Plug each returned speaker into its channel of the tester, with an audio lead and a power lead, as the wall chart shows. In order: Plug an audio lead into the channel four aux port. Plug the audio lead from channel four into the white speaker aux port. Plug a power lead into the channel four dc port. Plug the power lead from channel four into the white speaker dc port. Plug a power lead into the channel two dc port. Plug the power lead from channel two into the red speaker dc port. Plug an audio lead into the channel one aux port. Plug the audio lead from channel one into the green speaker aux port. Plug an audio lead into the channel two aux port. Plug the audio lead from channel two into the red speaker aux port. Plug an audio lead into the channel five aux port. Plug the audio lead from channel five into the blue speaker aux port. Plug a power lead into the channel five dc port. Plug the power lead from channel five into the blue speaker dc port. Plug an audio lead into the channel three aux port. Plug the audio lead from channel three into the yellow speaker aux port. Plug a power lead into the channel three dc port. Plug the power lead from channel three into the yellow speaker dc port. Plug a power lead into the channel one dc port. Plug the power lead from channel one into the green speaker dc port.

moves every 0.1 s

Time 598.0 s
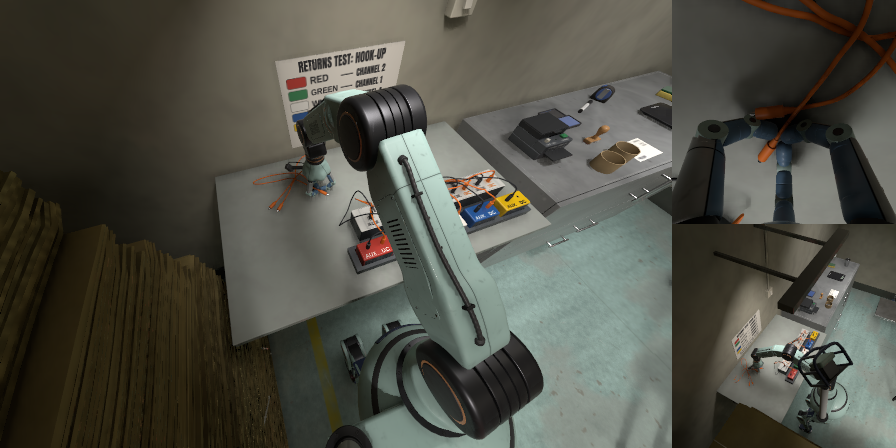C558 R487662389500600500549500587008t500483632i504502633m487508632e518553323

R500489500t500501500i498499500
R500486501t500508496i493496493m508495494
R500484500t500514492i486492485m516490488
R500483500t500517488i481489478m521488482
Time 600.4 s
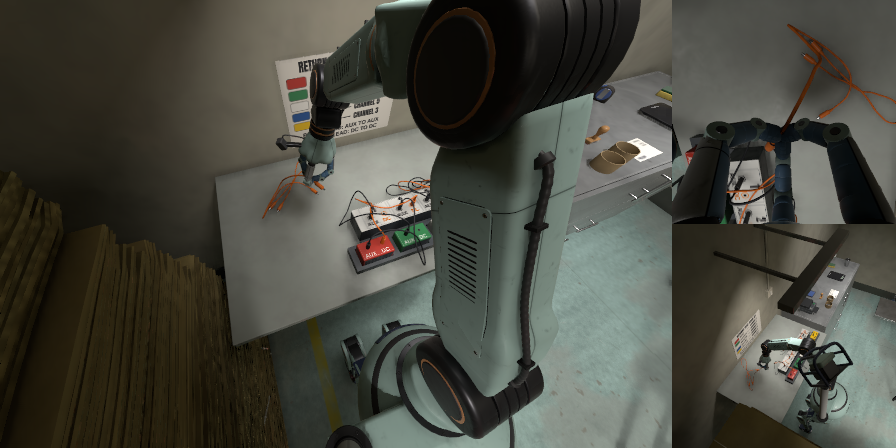C558 R486617361473596492526515595000t500490632i504500633m495502633e532521297

R521451496505497513500t500514489i478490479m522489479
R531457501505500512500i478490478
R540465503504503511500t500515489m523488478
R547473503504505510500t500515488i477489477m523488477
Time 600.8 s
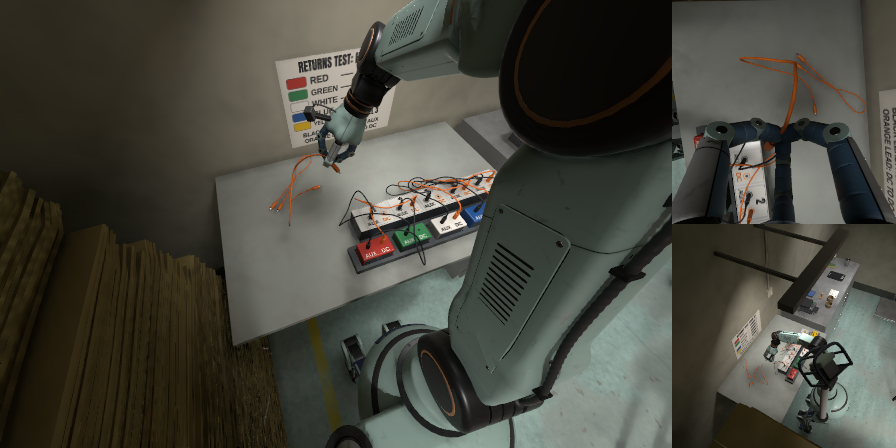C558 R500600361456590500524512596000t500490632i504500633m495502633e542512284

R551479504505506509500t500514489i477490478m522488478
R553484504505507508500t500516487i476489475m524487475
R553488503505508508500i475489474m524487474
R554492503506509508500m524487475
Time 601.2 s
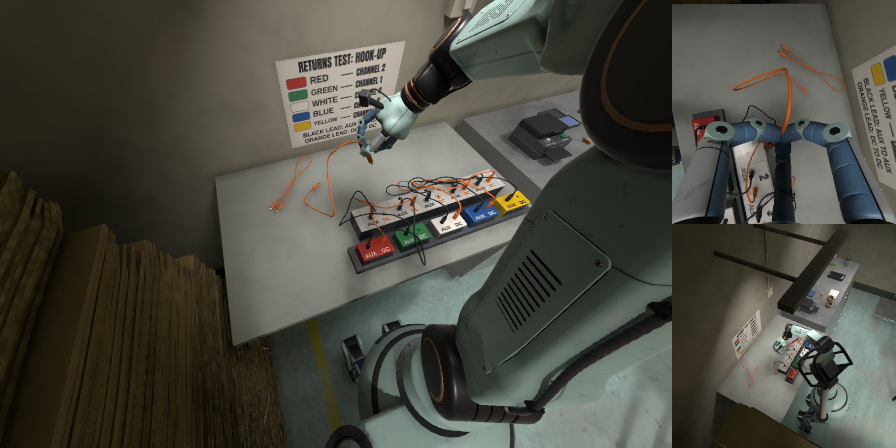C558 R522593363445583513534508594000t500490632i504500633m495502633e548509276

R554496503506509507500
R555499503506510507500t500514489i477490478m522489478
R555502504507510507500t500511492i482492484m518491484
R554504503507510506500t500512491i480491482m520490482
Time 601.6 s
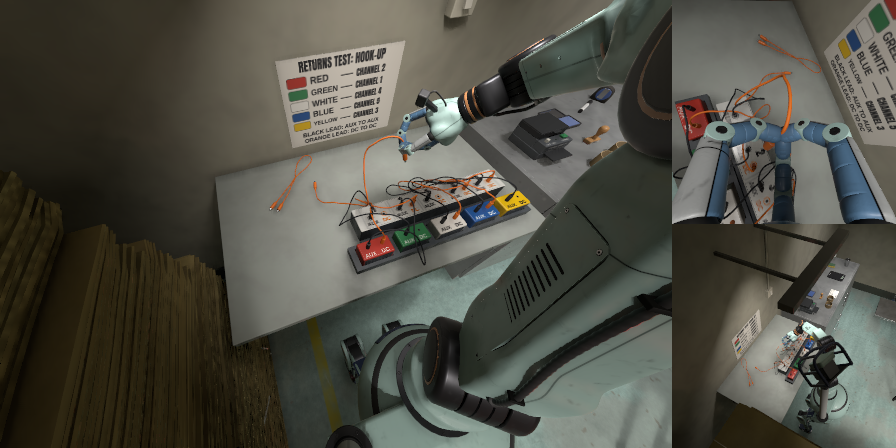C558 R546592365439574529546503589000t500490632i504499633m495502633e552509275

R554507503507511506500t500515489i477490478m522488478
R554509503508511506500t500516487i475489475m524487475
R554512503509511505500t500518485i474488471m526486471
R552515503509510505500t500519484i473487469m527486469
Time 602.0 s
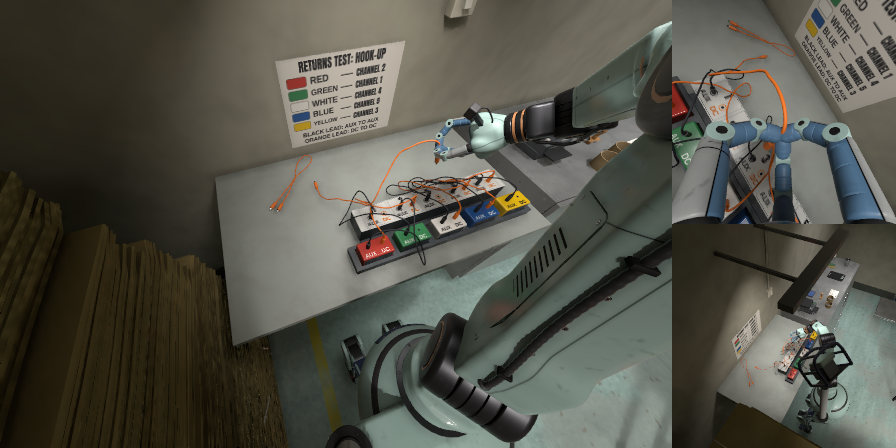C558 R566595366439565546558498581000t500490632i504499633m495502633e559510279

R548520502508510506500
R541529502507509507500
R531540501505507508500
R520545501504505508500t500518485i474488471m526486471
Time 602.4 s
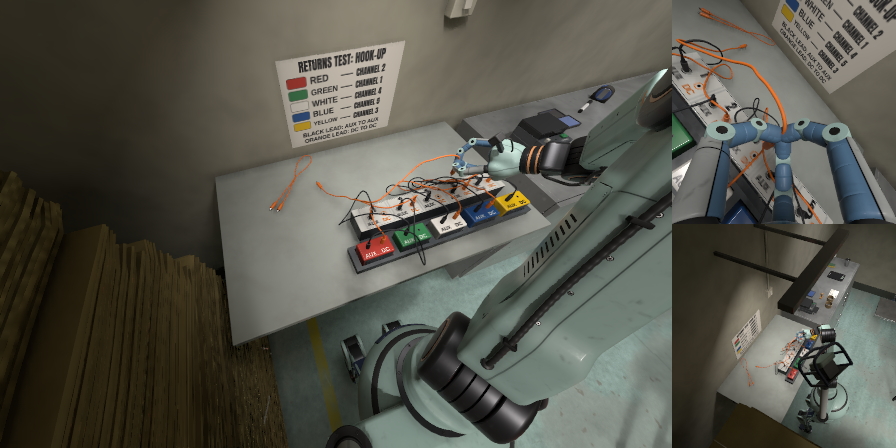C558 R585609367439551560569497572000t500490631i504499632m495502633e573516288

R511542501503504507500t500516487i476489475m524487475
R505535500502504505500t500512491i479491481m520489481
R501529499501502503500t500509494i483493487m516492487
R500519499500501501500i484494488m515492488
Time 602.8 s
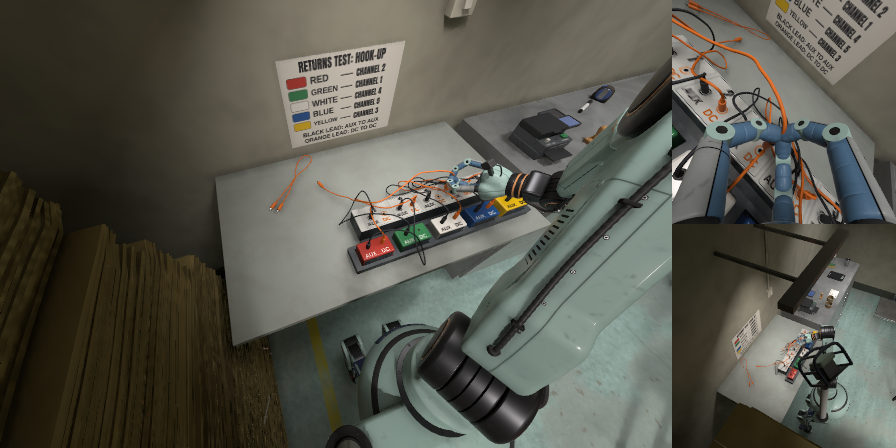C558 R587623368438545564572500570000t500490632i504499633m495502633e584525297

R500509500t500509494
Rm516492487
R499500500500500500500
hold
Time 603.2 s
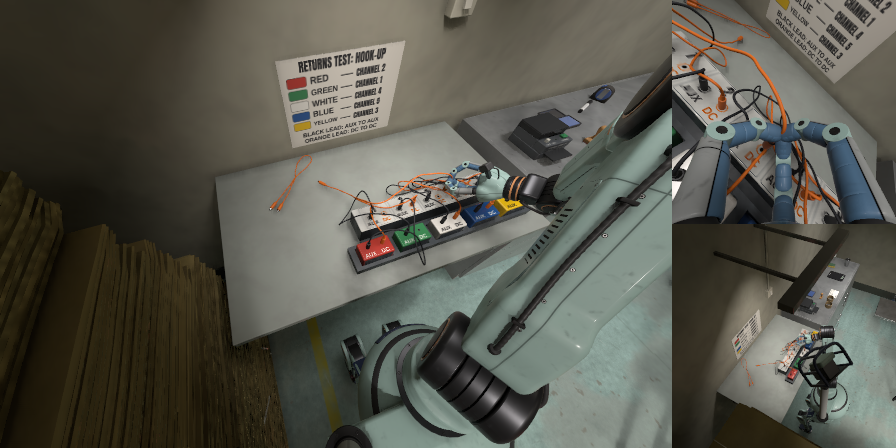C558 R587625368438545564572500569000t500490632i504500633m495502634e585526298

R500500500
hold
hold
hold
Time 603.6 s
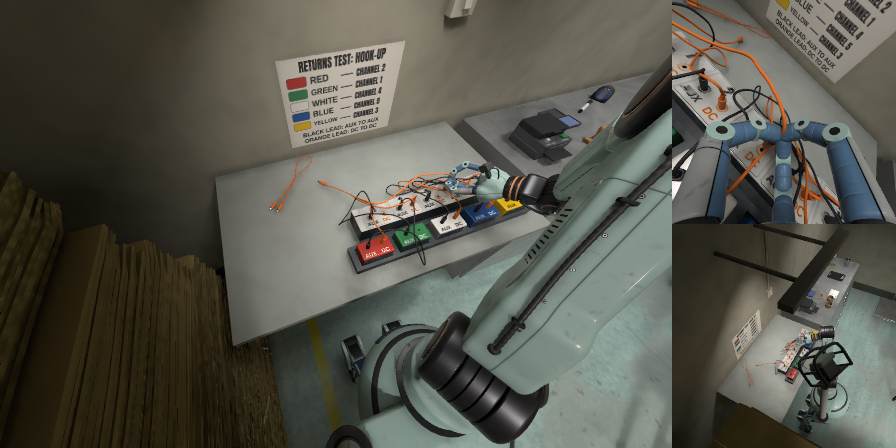C558 R587625368438545564572500569000t500490632i504499633m495502634e585526298

hold
R500504498
R500508496
R500510498
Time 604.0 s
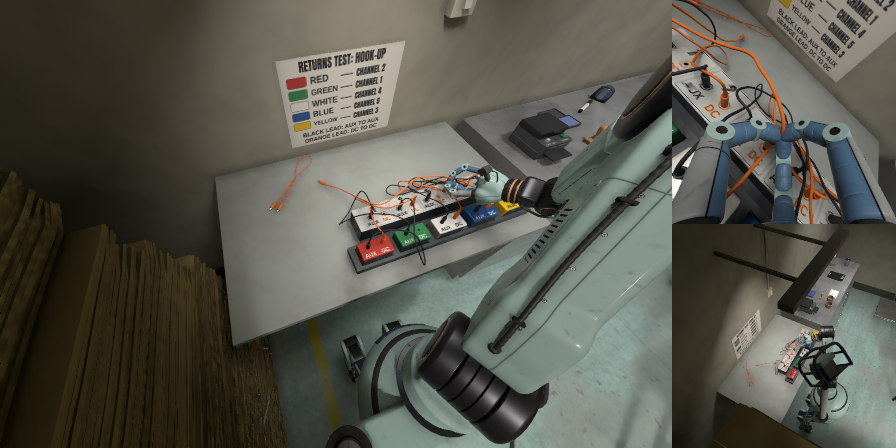C558 R587627367438545564572500569000t500490632i505500634m495502634e586527298

R500511502
R499510504
R499508504
R501506503
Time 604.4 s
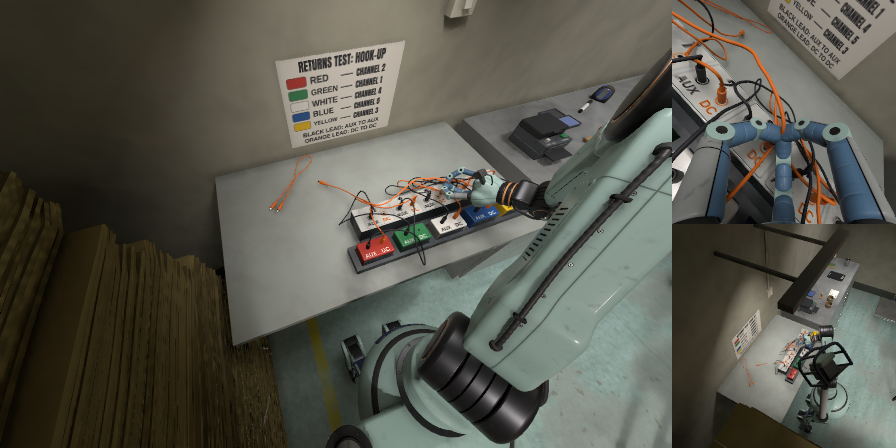C558 R587631368438545564572500569000t500490632i505500634m495502634e588529301

R502504502
hold
hold
hold
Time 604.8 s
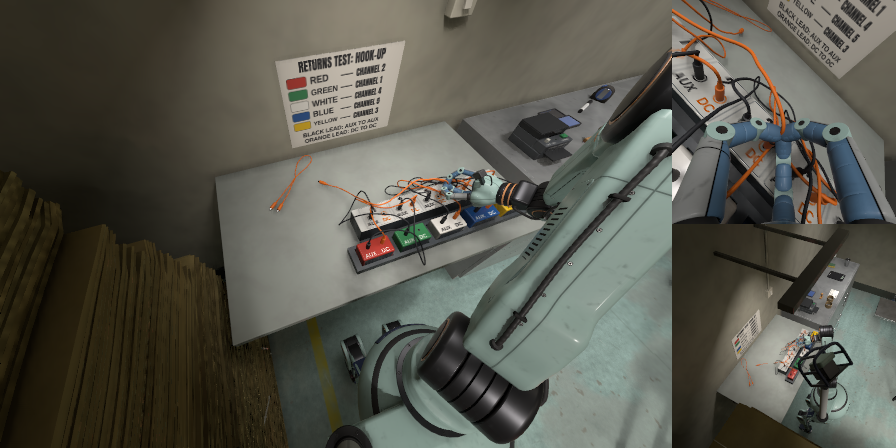C558 R587631369438545564572500569000t500490632i505500634m495502634e588530301

R500501500
R499503501
R499505501
R499505502
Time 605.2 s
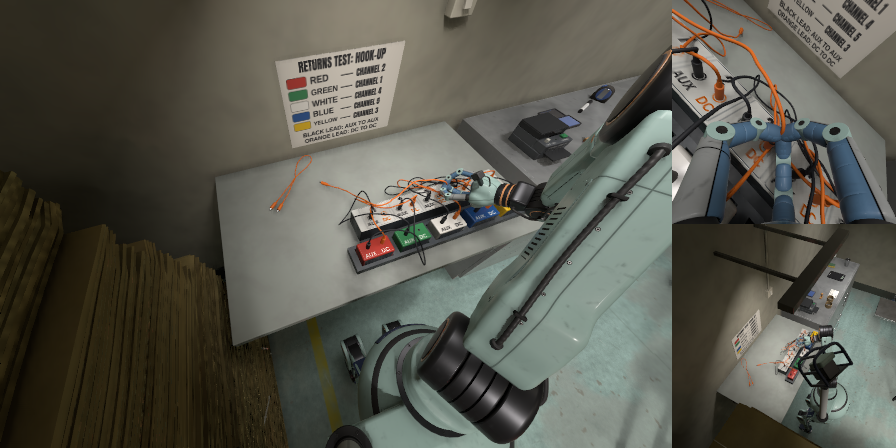C558 R587633369438546564572500569000t500490632i505500634m495502634e589531302

R500504502
R500504501
R500502500502498497500
R500501500504496493500t500511492i481492483m518490483
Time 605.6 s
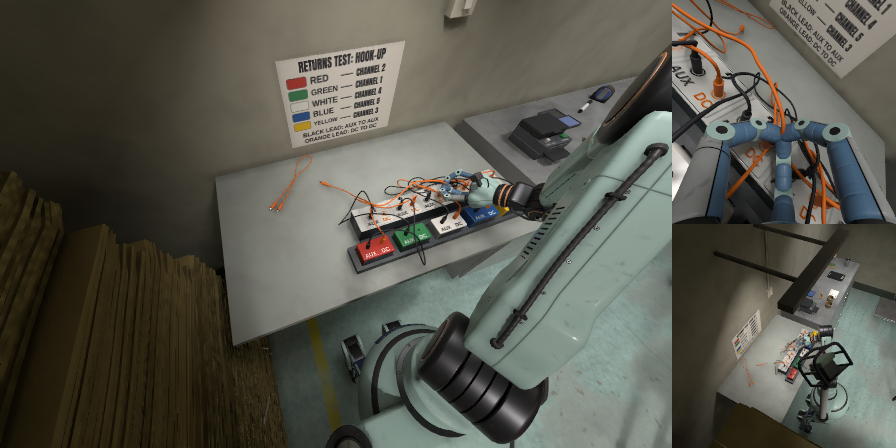C558 R587634369438546564571498570000t500490632i505500634m495502634e589532303

R500500501505495492500t500513490i479491480m521489480
R499500500505495493500t500515488i476489476m523488476
R500500500503497495500t500517486i475488473m525487473
Rt500519485i473487470m526486470
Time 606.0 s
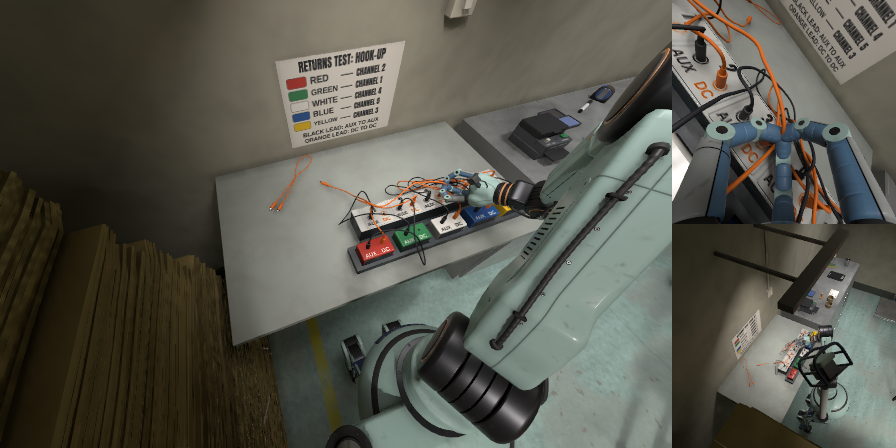C558 R587633369439548563566486574000t500490632i504500633m495502634e588531302

Rt500519484i472487468m527485468
Rt500517486i474488472m525486472
Rt500519484i472487468m527485468
hold
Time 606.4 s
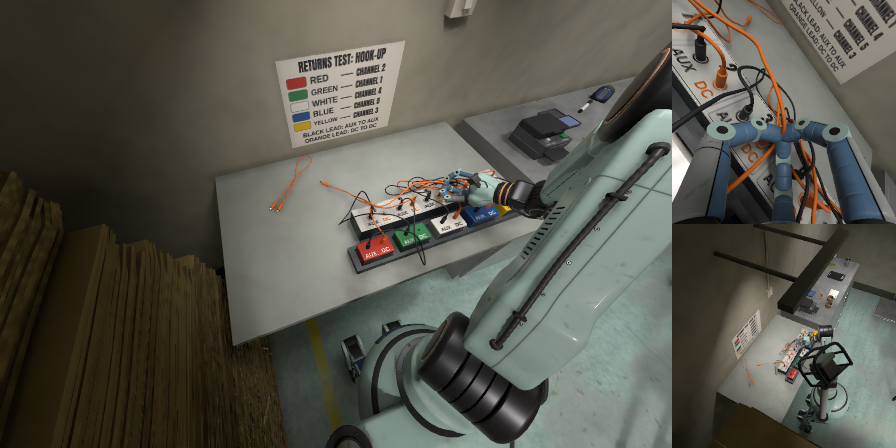C558 R587633369439548563566486574000t500490632i504500633m495502633e588531302

hold
hold
hold
R499500502
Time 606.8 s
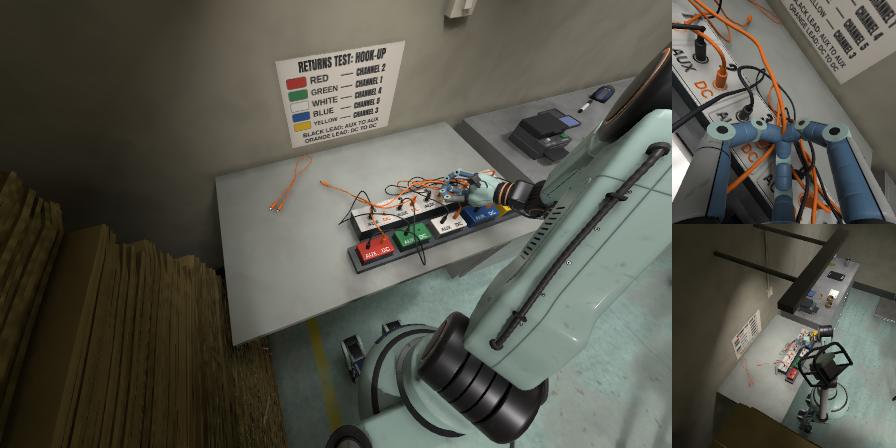C558 R587633369439548563566487574000t500490632i504500633m495502633e588531302

R499500504
Rt500518485i473487471m526486471
Rt500514489i477489477m522488477
Rt500511492i481492483m518490483
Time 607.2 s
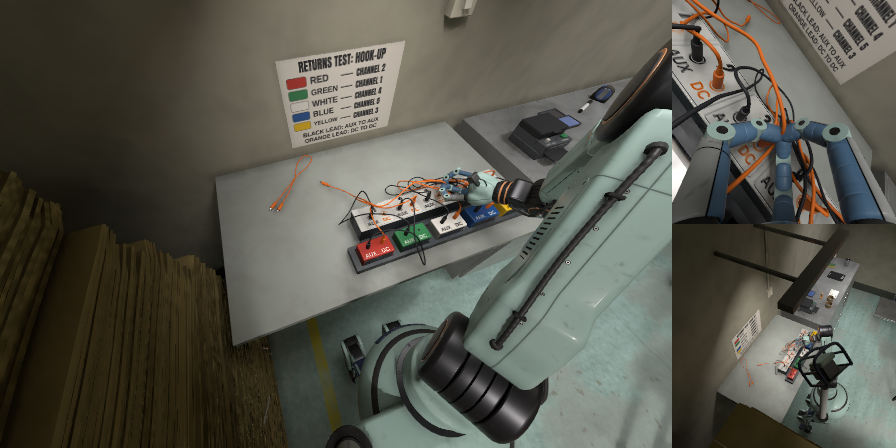C558 R587633370439548563566487574000t500490632i504500633m495502634e588531303

Rt500512491i480491482m519490482
Rt500514490i478490479m521489479
Rt500512491i480491482m519490482
Rt500510493i482492485m517491485
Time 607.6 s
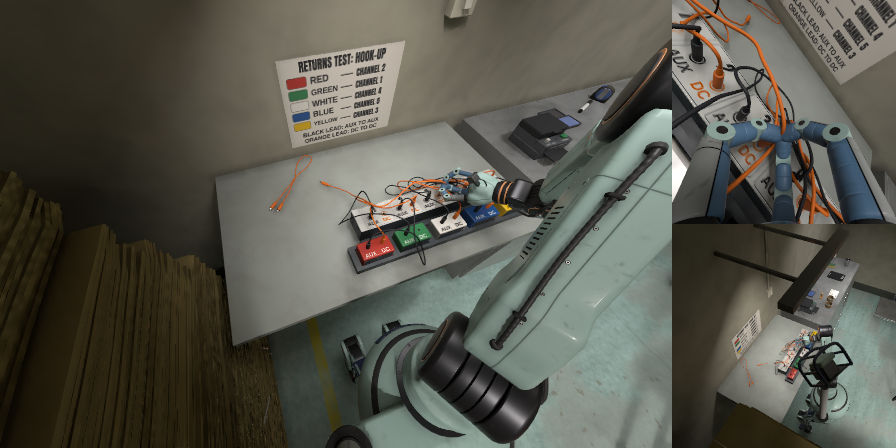C558 R587633370439548563566486574000t500490632i504500633m495502634e588531303

Rt500509494i483493487m516492487
R500501500
R500503500
R500505500t500510493i482492485m517491485
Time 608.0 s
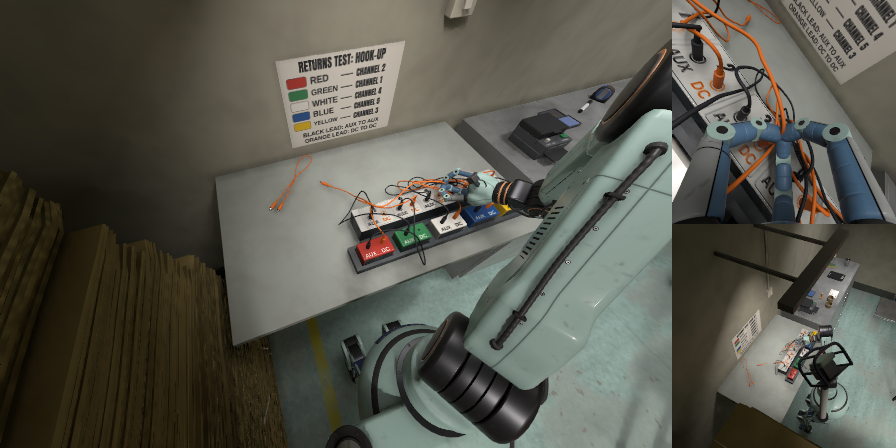C558 R587634370439548563566486574000t500490632i505500634m495502634e588531303

R500506501t500512491i479491481m519490481
R500506501t500514489i477490478m522488478
Rt500516487i475489474m524487474
R500505500t500518486i473488471m526486471
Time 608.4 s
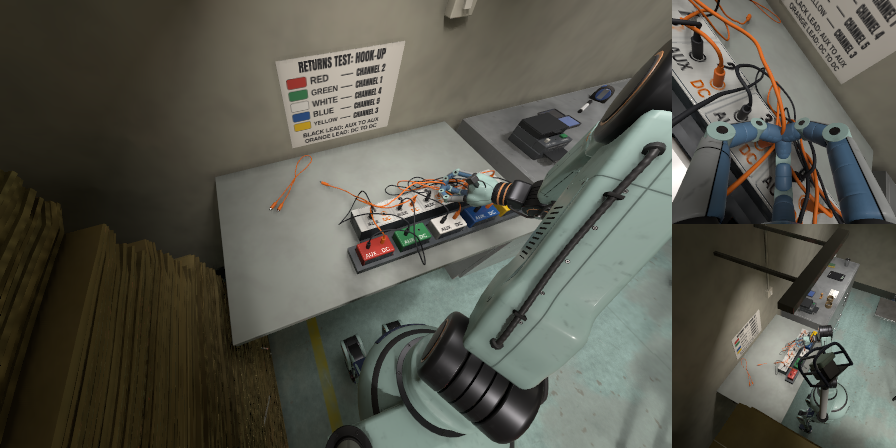C557 R587634370439548563566486574000t500490632i505500633m495502634e588531303

Rt500519484i472487468m527485468
hold
hold
R500506501
